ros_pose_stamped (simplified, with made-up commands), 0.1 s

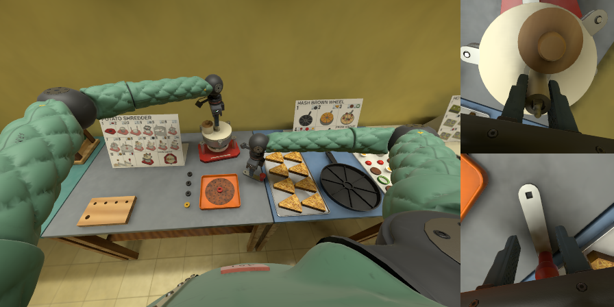R 585 -262 59, 0 0 -100, 71 -71 0, 45. L 843 -118 218, 0 0 -100, 100 0 0, 24. Base. Head -14 47. Camera 143 -24 738, 65 -16 -74, -24 -97 0
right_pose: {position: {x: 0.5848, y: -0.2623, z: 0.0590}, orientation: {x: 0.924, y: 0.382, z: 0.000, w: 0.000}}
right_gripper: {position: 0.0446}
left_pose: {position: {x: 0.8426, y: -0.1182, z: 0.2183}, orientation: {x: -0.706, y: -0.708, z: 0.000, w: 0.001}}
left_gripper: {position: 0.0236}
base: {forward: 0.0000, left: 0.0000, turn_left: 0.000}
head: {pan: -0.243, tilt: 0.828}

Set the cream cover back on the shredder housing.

right_pose: {position: {x: 0.5846, y: -0.2623, z: 0.0590}, orientation: {x: 0.924, y: 0.382, z: 0.000, w: 0.000}}
left_pose: {position: {x: 0.8422, y: -0.1177, z: 0.2098}, orientation: {x: -0.707, y: -0.708, z: -0.001, w: 0.001}}
left_gripper: {position: 0.0000}
